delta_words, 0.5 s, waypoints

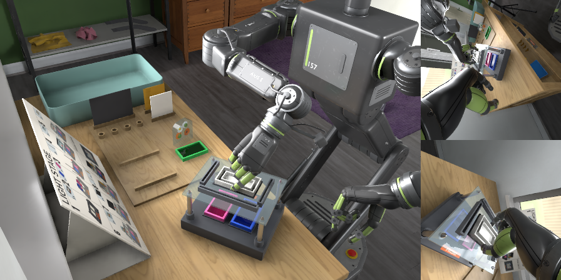R 76 640 671, -42 89 20, -44 0 -90, 32, tips 15 15 124, 15 78 126, 6 45 63, -10 42 56, -22 42 51. L 281 633 507, -39 86 -34, 65 0 -76, 12, tips 15 -27 124, 15 -66 125, 7 -43 74, -10 -40 66, -21 -39 60. Base. Camera 1567, 0 62 79, 100 -1 0

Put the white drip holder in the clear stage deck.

R left 4 up 30 away 9 cw 1 open 8t500493500i500507500m500499504r500498502l500499502 L right 0 open 1t500500500i500500500m500500500r500500499l500500500 B500500500
